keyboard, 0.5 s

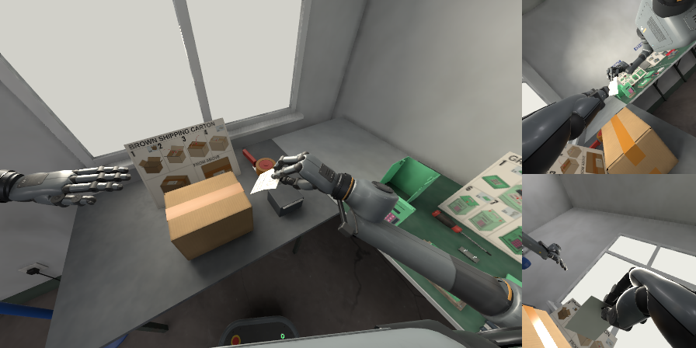R 46 328 312, -75 52 41, -48 -85 21, 0, tips 16 40 123, 24 51 125, 6 54 124, -14 42 56. L -397 362 244, 42 90 14, -86 44 -27, 28, tips 58 -103 74, 33 -142 97, 6 -153 101, -22 -144 97. Base. Head -5 46. Camera 677, 0 72 70, 100 0 0

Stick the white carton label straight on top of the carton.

R> a80 f2 s1 k1 q20 l3 L> d21 f36 s13 q6
